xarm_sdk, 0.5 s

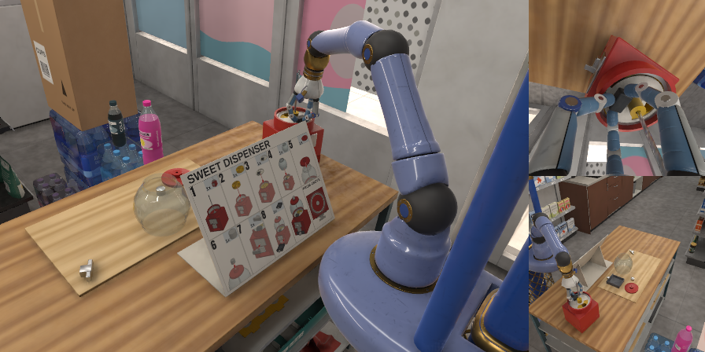R 588 -284 186, 15 -3 -99, 97 -19 15, 26, tips 0 -12 141, 25 6 146, -24 6 146. Base. Camera -115 710 766, 54 -63 -56, -74 -68 5
arm.set_servo_cartesian([587.9, -283.6, 185.8, 171.3, 0.2, 78.9])
arm.set_gripper_position(154)
arm.move_thumb(0.0, -12.1, 141.4)
arm.move_index(24.7, 6.1, 145.6)
arm.move_middle(-24.4, 5.5, 145.5)
base.move(0.0, 0.0, 0.0)

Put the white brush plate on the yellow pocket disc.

arm.set_servo_cartesian([552.0, -277.0, 231.9, 171.3, 0.1, 79.0])
arm.set_gripper_position(188)
arm.move_thumb(0.0, -18.6, 142.9)
arm.move_index(25.4, 9.6, 145.6)
arm.move_middle(-25.4, 8.9, 145.5)
base.move(0.1, -0.1, 0.0)
